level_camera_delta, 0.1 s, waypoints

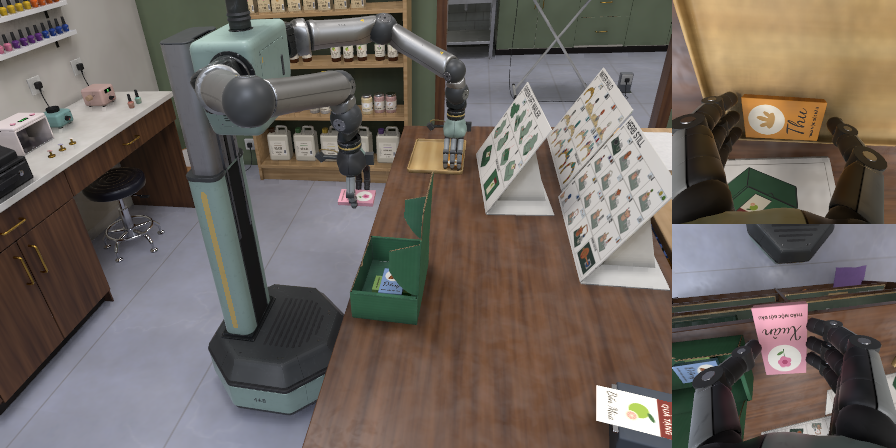R 0 664 1215, 5 99 16, 22 -17 96, 51, tips 0 -36 145, 23 33 146, 0 33 147, -23 33 146. L 353 793 1669, -1 100 0, 27 0 96, 103, tips 0 61 145, 23 -60 147, 0 -60 147, -23 -60 147. Base. Camera 819, -4 53 85, 100 8 0

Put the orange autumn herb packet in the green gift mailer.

R500500500500500500485t500514497i500494499m500491499r500493499 L501505500498500500501t500500500i500501500m500501500r500500500 B500500499
